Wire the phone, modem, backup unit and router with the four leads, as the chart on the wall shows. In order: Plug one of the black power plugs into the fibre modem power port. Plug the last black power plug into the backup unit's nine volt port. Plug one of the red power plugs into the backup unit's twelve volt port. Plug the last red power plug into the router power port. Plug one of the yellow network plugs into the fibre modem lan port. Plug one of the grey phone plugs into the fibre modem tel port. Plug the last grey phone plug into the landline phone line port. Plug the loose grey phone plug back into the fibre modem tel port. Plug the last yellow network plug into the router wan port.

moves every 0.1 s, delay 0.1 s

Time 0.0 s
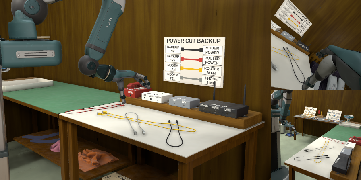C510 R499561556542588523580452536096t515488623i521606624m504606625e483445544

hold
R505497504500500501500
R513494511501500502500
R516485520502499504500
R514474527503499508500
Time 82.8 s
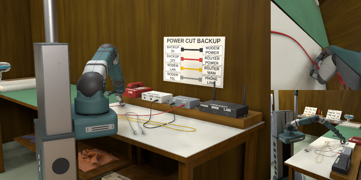C510 R478617744532593518471492595000t518535606i519556608m507545563e464523633

R500501499507486484500
R500501499507487484500
R500501500508488484500
R499502500509489484500
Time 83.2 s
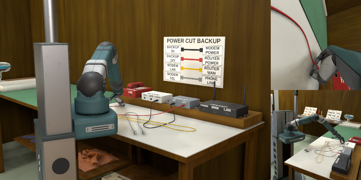C510 R478617744547581534451492587001t518535606i519556608m507545563e463521632

R500502499510490485500
R500502499509492486500
R500502499506495491500
hold
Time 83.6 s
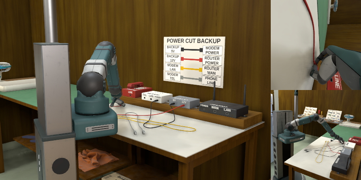C510 R478616745556566550439492579001t518535606i519556608m507545563e463521632

hold
Rt500505498i501494497
R500501500t500507497i501493496
R500499500
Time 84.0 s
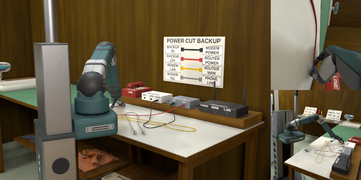C510 R478616745557564551438492578001t518535606i519556608m507545563e463521632

R500496500t501507497
R500491500t500506498i501493497
R500485500t501503499i501496498
R500477500m500500501
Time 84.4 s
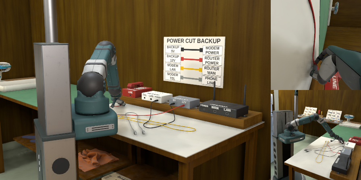C510 R479614745557564551438492578001t518535606i519556608m507545563e463519631

R500472500
R500473500t500503499m500499502
R500479500
R500489500
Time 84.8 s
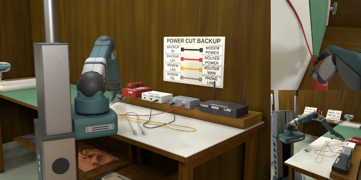C510 R479603745557564551438492578001t518535606i519556608m507545564e463512628

R500496500
hold
Rt500504498
hold
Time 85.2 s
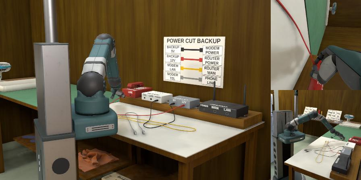C510 R478601745557564551438492578000t518535606i519556608m507544565e462512628

Rm500500499
R501500498
R507499489498500498500m500501499
R514497479496500496500
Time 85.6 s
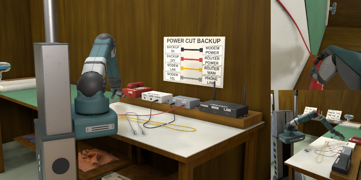C510 R479601743557564551438494578000t518535606i519556608m507544564e463511627

R521495468494500494500
R527495459491500493500i500495497
R532495453490500492500t501505498i501495497m500500499
R535495450489500492500
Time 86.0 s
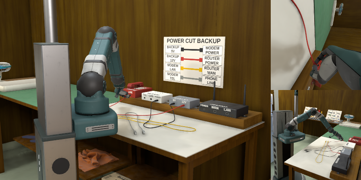C510 R490600727563563544438508578001t518535606i519556608m507545563e466500620

R536495449488500492500t500506497i501494497
R538495448487500492500t500507497i501493497
R539495448488500493500i501493496
R540496449488501494500
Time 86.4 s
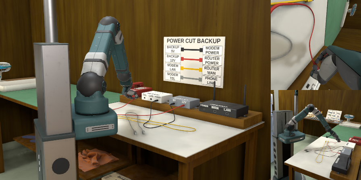C510 R504597706570562535439527574000t518535606i519556608m507545563e471490609

R541498450488501495500
R542499451488501495500
R544499451488502496500
R546500452488503497500
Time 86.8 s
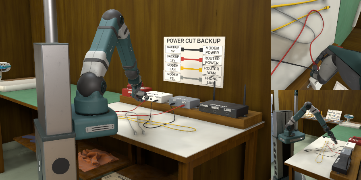C510 R520597685575562523443543569000t518535606i519556608m507545563e476484600

R547502454488503498500
R548503455488503498500
R549505455489504499500
R551506456489504500500
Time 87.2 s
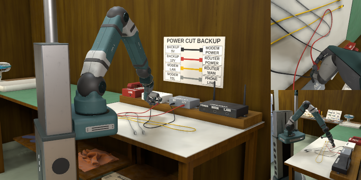C510 R538598667577563510447555564000t518535606i519556608m507545563e482483595

R551506457489504500500
R552507458490504501500
R553507459490503502500
R554507462490502502500
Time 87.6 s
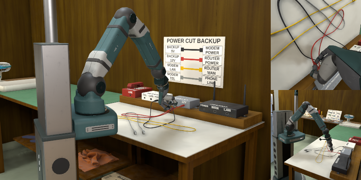C510 R558601650577564497449564558000t518535606i519556608m507545563e492485592

R549508472491500503500
R542507483492499503500
R531506496494497503500
R521504504495496502500t501505498i501495497
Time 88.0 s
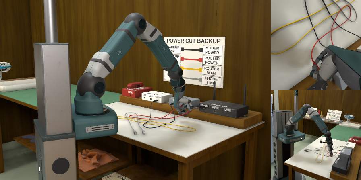C510 R575604643574567491445568549000t518535606i519556608m507545563e502492592

R511502505t501503499i501497498
Rm500500501
Rt500503499m500500502
R500500500
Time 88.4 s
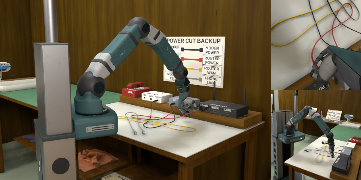C510 R577605644573567491443568546001t518535606i519556608m507545564e503495593

hold
hold
R504498499i500496498
R509497498500501499500
